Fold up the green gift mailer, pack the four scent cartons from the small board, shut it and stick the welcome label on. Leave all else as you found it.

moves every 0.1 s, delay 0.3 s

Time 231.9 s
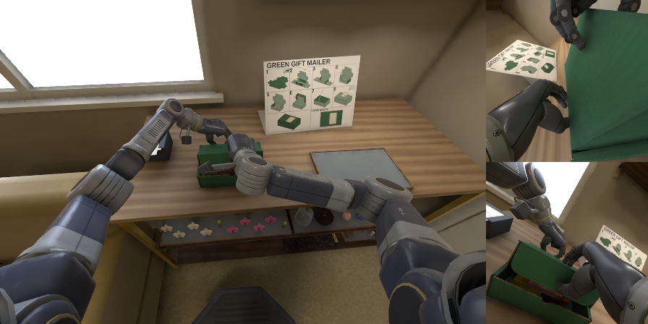C550 R491616354483590540493459591042t515517624i523574625m507575625r490541562l479540556e579598302 L478636385515598513405518476022t515471624i523435625m506435625r490460566l479460559e424589301 E497550

R501512495505500500500t500501500i500501500m500500501 Lt502500501
R501511494502500500500t501500500m500501501r500500501l500500501
R501510494496500500500i500501500l500499502
R501507494493500500500t500501500r500499502e499498502
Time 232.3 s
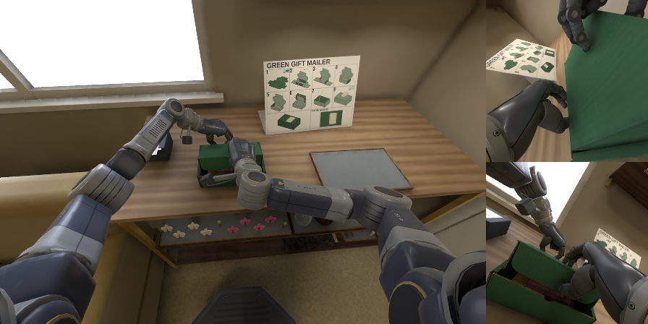C550 R491620353482585550494448585041t515518624i524573625m507574625r490542560l479541554e580602299 L478636385515598513405517476022t515471624i523435625m506435625r490460566l479460559e424589302 E497550

R500504497t500502500r500499502l501499502
R500502499
R500502499r500500502
Rl500500501 Lt501499499
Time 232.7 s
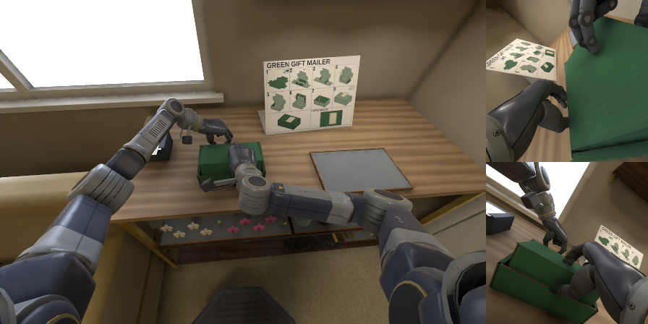C550 R492622351483587547493452587048t515514625i524575625m507578626r490541561l478540556e581603297 L478636385515598513405517476022t515472625i523435625m506435625r490460566l479460559e424589302 E497550

R500501499497500500500
R501499497491500499500
R501498495485499499500 Lt501500500
R500497494483499499500
R500498494484499499500i500502500m499498499r500500502l500500502 Lt500501500
